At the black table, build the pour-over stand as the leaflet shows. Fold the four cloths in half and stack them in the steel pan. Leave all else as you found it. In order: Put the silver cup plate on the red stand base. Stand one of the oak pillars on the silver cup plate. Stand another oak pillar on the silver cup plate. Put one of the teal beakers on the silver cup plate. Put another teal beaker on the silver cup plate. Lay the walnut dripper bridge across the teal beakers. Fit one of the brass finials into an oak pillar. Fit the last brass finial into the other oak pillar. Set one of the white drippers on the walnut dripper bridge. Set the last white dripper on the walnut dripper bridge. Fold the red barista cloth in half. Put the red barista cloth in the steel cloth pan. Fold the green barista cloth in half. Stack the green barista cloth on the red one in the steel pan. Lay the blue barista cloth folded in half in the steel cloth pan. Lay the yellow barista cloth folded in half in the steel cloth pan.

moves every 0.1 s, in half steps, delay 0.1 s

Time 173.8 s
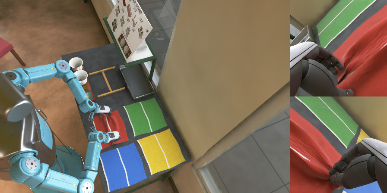C560 R487866372501600500592499539000t513542624i521551625m504554624e454816289 L469871417501600500408501461045t515483624i522423626m504423625e400798459

hold
L500502500
L500506500
L500506500
L500506500
L500506500m500501500
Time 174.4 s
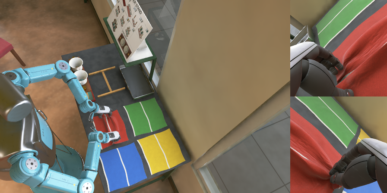C560 R487866372501600500592499539000t513542624i521551625m504554624e454816289 L469872417501600500408501461045t515483624i522423626m504423625e400798459

Lt500506500i499494500m500494500
Lt500514500i499487500m500487500
Lt500522499i499479499m500479499
L498504501t501529498i500474497m500474498
Lt501532494i500483499m500471497
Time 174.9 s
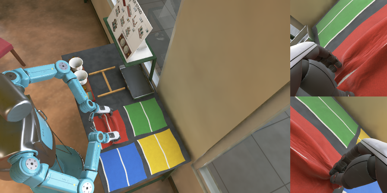C560 R487866372501600500592499539000t513542624i521551625m504554624e454816289 L470872417501600501408501461064t515491624i521411626m504412625e400798459

Lt501527491i500493500m500476496
L500502500t501513495i500498500m500490499
L500502500t500496502m500503501
L500504500t499489505m500510503
